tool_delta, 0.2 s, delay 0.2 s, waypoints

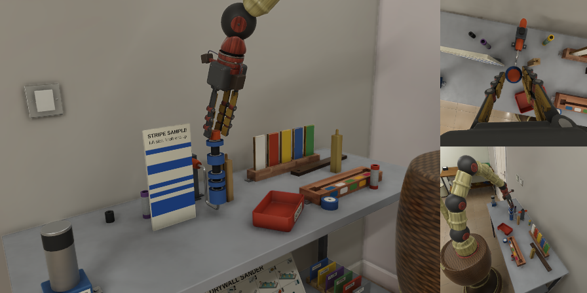R -20 190 925, -24 94 23, 67 -1 74, 42. Camera 442, -1 25 97, 100 4 0

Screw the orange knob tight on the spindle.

R500501502501491496500
